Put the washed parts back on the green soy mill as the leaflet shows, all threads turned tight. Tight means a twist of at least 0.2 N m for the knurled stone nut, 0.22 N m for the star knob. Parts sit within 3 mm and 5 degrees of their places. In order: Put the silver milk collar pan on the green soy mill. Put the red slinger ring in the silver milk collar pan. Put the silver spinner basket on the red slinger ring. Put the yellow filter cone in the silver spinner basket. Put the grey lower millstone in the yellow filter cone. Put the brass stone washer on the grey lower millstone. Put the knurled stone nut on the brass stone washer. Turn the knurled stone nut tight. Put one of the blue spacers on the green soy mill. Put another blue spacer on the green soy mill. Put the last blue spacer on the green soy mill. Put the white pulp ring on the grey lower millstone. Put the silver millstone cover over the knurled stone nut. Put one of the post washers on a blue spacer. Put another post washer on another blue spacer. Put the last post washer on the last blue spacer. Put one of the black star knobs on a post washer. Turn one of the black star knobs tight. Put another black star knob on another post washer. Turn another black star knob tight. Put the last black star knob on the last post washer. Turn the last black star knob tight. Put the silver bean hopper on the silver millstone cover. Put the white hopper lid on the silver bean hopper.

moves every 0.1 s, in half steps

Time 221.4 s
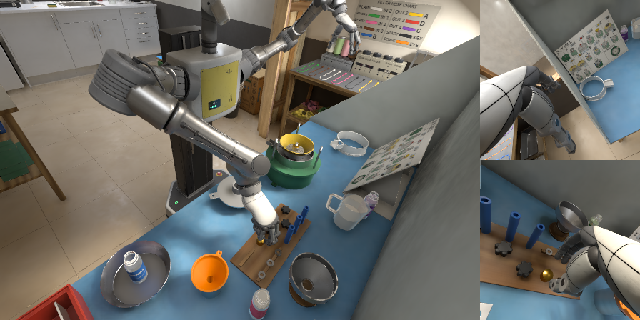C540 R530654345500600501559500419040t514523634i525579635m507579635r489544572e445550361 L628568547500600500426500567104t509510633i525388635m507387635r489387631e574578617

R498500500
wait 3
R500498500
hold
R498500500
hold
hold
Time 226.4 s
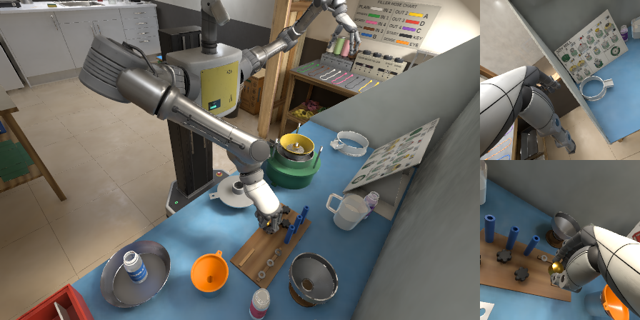C540 R530640347501600500561499421017t516533634i526567635m507565635r488547560e441544364 L628568547500600500426500567104t509510633i525388635m507387635r489387631e574578617

R515412544500494500500t502530488i497483494
R524424559t502530488
R530440574500496500500t502530488
R533452584500494500500t502530488e538464522
R535462588500494500500t502530488e548464523
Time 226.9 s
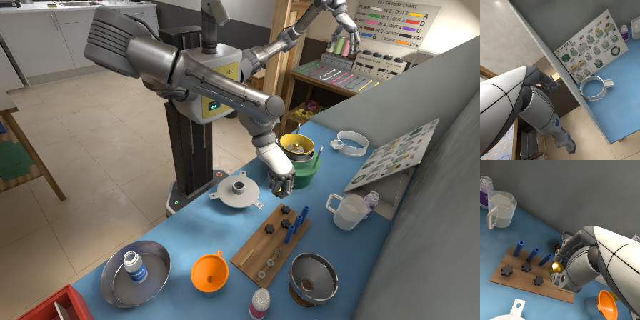C540 R538623365501600499565499424017t516533634i526567635m507565635r488547560e444534369 L628568547500600500426500567104t509510633i525388635m507387635r489387631e574578617

R535468590502494500500t502530488e554468524
R535472590502494500500t502530488e556472526
R534474592t502530488e559472530
R534474592500496500500t502530488e561472533
R535472590500494500500t502530488e560474537
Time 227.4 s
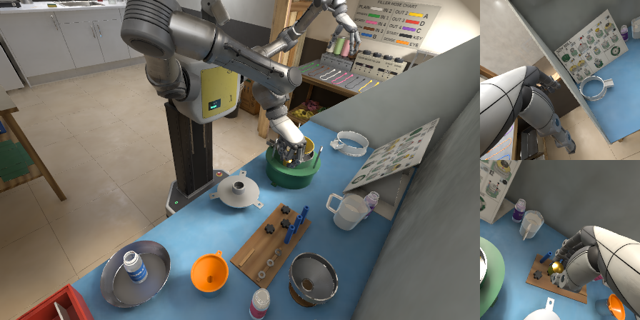C540 R549616390501600499568499427017t516533634i526567635m507565635r488547560e459525377 L628568547500600500426500567104t509510633i525388635m507387635r489387631e574577617

R534472592500494498500t502530488e560474541
R534472592500494498500t502530488e560476543
R534472592502494500500t502530488e559478547
R535474590502494500500t502530488e559480551
R537476590500494498500t502530488
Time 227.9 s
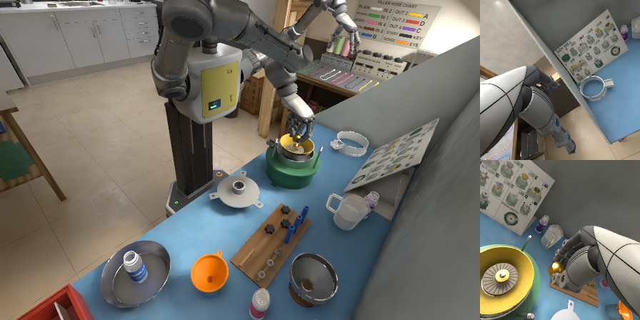C540 R560609416501600499572499430017t516533634i526567635m507565635r488547560e475518390 L628568547500600500426500567104t509510633i525388635m507387635r489387631e574577617

R535482590500494498500t502530488
R529500582t502530488
R525518569500496498500t502530488
R516538542t502530488
R504554519502498500500t502530488e540520516
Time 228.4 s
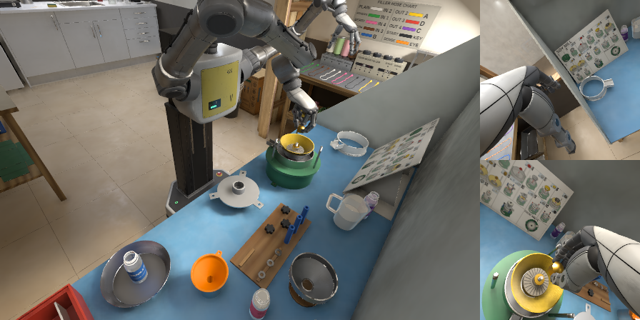C540 R567614433501600499574498433017t516533634i526567635m507565635r488547560e490518401 L628568547500600500426500567104t509510633i525388635m507387635r489387631e574577617

R498558504502498500500t502530488
R496550500t502530488
R496534500t502530488
R498518500t502530488
Rt502530488
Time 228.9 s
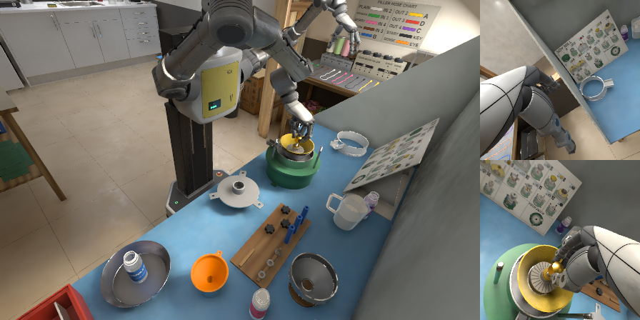C540 R568624433501600500575499433017t516533634i526567635m507565635r488547560e496522402 L628568547500600500426500567104t509510633i525388635m507387635r489387631e574577617

R496500500t501530488
Rt501530488
Rt501530488
Rt501530488
R498500500t501530488
R498502500t501530488
R496504500t501530488
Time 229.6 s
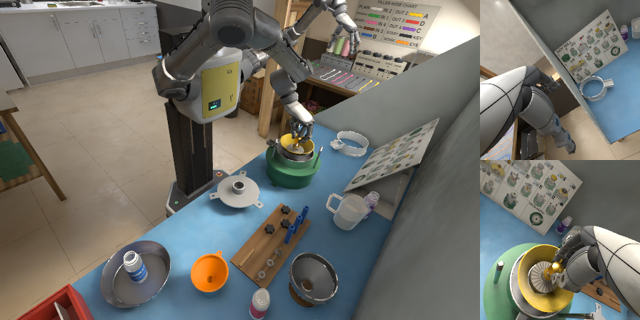C540 R568625433501600500575499433017t516533634i526567635m507565635r488547560e497523402 L628568547500600500426500567104t509510633i525388635m507387635r489387631e574577617

R496506500t501530488
R498506500t501530488
R498506500t501530488
R496506500t501530488
R496506500t501530488
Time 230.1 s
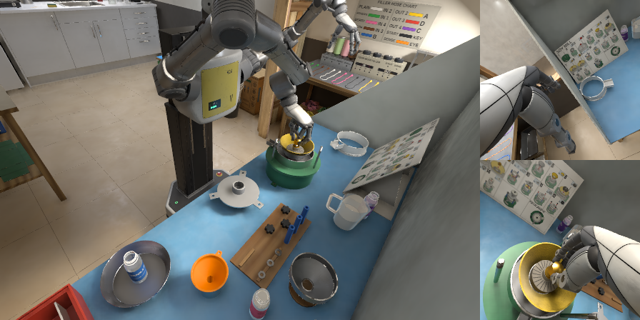C540 R567627433501600500575499433017t516533634i526567635m507565635r488547560e498524402 L628568547500600500426500567104t509510633i525388635m507387635r489387631e574577617

Rt501530488
R498500500t501530488
Rt501530488
Rt501530488
R496498500t501530488i496482493
R496500500t501530488
R496502500t501530488
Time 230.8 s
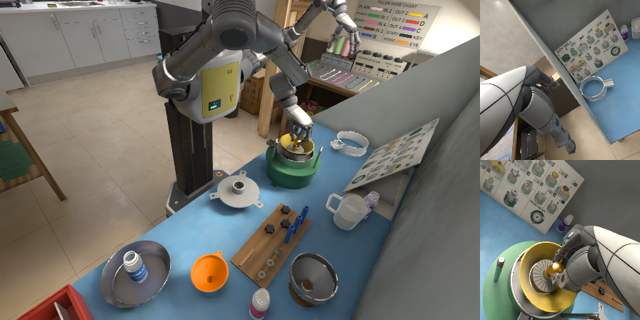C540 R567628433501600500575499433017t516533634i525567635m507565635r488547560e499524402 L628568547500600500426500567104t509510633i525388635m507387635r489387631e574577617

R498502500t501530488m499486494
R498502502500504500500t501530488
R496500502500524500500t501530488
R496500502500548500500t501530488
R496500502500576500500t501530488m500486493e548506559
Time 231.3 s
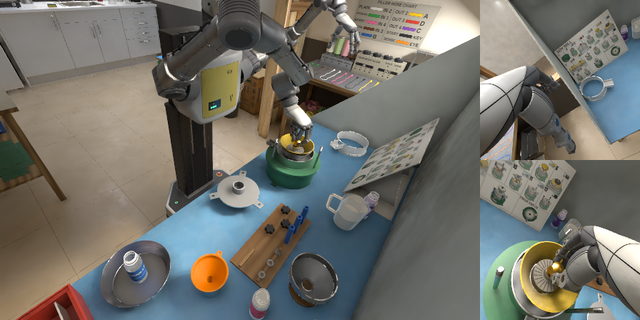C540 R568629433501600499561499421017t516533634i525567635m506565635r488547560e502525406 L628568547500600500426500567104t509510633i525388635m507387635r489387631e574577617

R496500502500598500500t501530488
R498500502500610500500t500530488
R498500502500610500500t500530488
R498500502500610500500t500530488e549546535
R498500502500610500500t500530488
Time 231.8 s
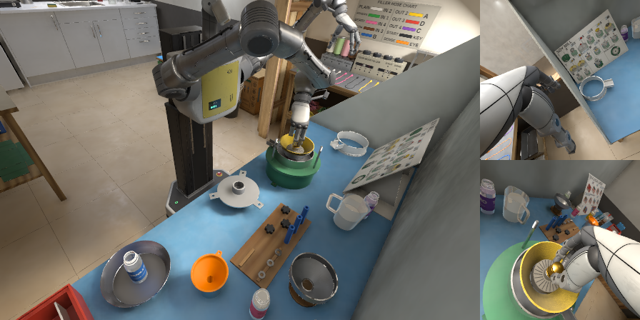C540 R568629434500600498466498406017t516533634i525567635m506565635r488547560e516532419 L628568547500600500426500567104t509510633i525388635m507387635r489387631e574577617

R498500502500610500500t500530488
R498500500500610500500t500530488
R498500500500610498500t500530488e518550478
R498498500500610498500t500530488
R498500500500608498500t499530488
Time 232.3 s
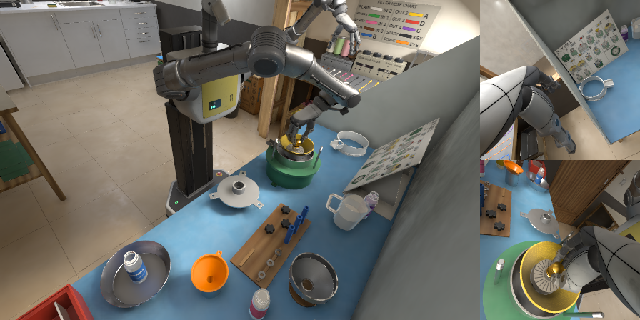C540 R568629434498600498402498482017t516533634i525567635m506565635r488547560e522545415 L628568547500600500426500567104t509510633i525388635m507387635r489387631e574577617

R498500500502608498500t499530488e488528446
R498500498502610498500t499530488m500487494
R498500498500610498500t499530488
R498498498500610500500t499530488e449490432
R498500498500610498500t499530488
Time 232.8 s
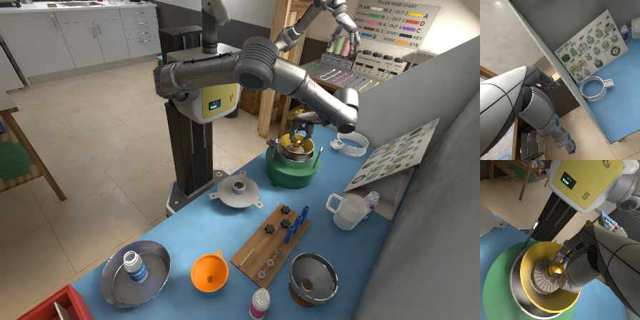C540 R568629434498600500435498576017t516533634i525567635m506565635r488547560e513547398 L628568547500600500426500567104t509510633i525388635m507387635r489387631e574578617

R496500498500610498500t499530488
R496498498500612498500t499530488e424462444
R496498498500610498500t499530488
R496498498500610498500t498530488
R496498498500610498500t498530488
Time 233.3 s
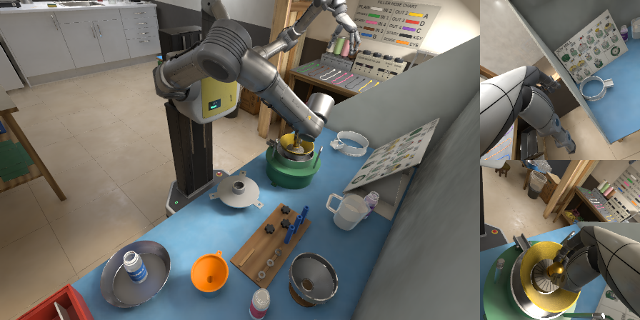C540 R568629433499600502533499594017t516533634i525567635m506565635r488547560e492536385 L628568547500600500426500567104t509510633i525388635m507387635r489387631e574578617

R496498500498612498500t498530488
R494498499498610498500t498530488
R496498500498610498500t498530488
R496498502500610500500t498530488
R496498502498610500500t498530488
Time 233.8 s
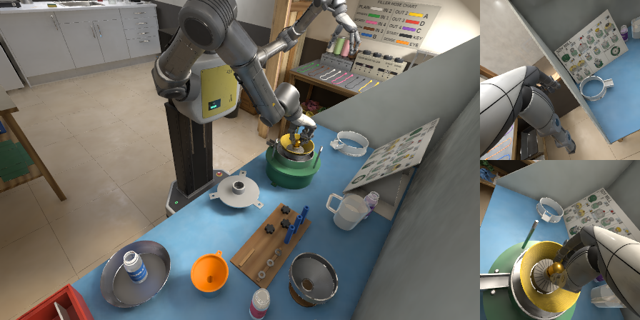C540 R568629433501600502598499518017t516533634i525567635m506565635r488547560e486521394 L628568547500600500426500567104t509510633i525388635m507387635r489387631e574577617

R496498502498610500500t498530488e544448611
R496498502498606500500t498530488e548474592
R496498502496586500500t498530488e544496561
R494498501496560502500t497531488
R494498501498532500500t497530488
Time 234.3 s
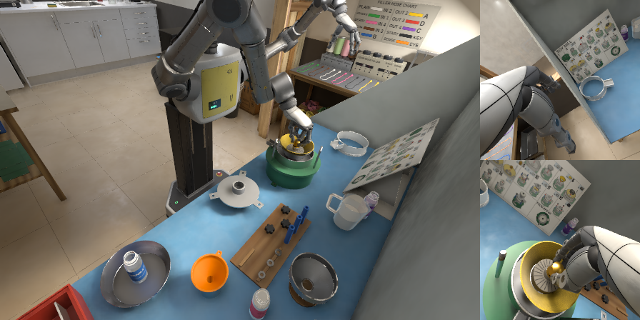C540 R568629433502600500578499437017t516533634i525567635m506565635r488547560e496514414 L628568547500600500426500567104t509510633i525388635m507387635r489387631e574577617

R496498502500510500500t497530488
Rt497530488
Rt497530488
Rt497523492i498486495m500491496
Rt499508498i499495499m500497499
Rt500499500i500501500m500501500
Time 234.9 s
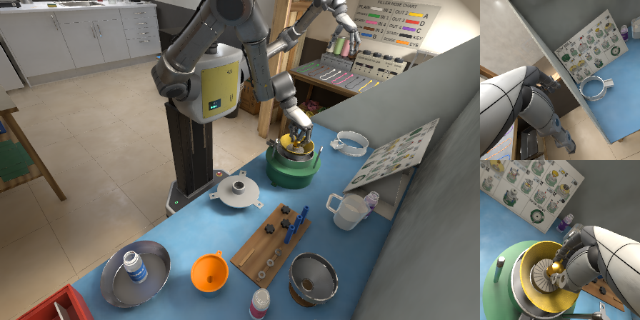C540 R568629433502600500574499433018t516532634i525567635m506565635r488547560e497513416 L628568547500600500426500567104t509510633i525388635m507387635r489387631e574577617

hold
R496500500t500499500i499500500
Ri499500500m500501500
Rt500498500i499502500m500503500
Rt499494500i500506499m500509500r500498503
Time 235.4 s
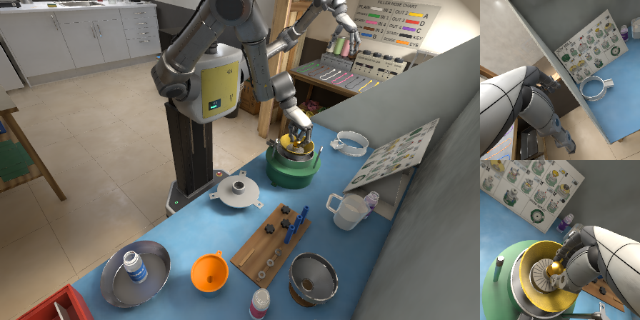C540 R567629433502600500574499433023t515530634i525570636m506568635r488547560e497513416 L628568547500600500426500567104t509510633i525388635m507387635r489387631e574577617

Rt499493500i500507499r500499505
Rt499497500m501505500r500499506
R498498502500496500500i501501500m501502500r501499506
R498498502500476500500r501499505
R498498500500452500500t500501500r500498504
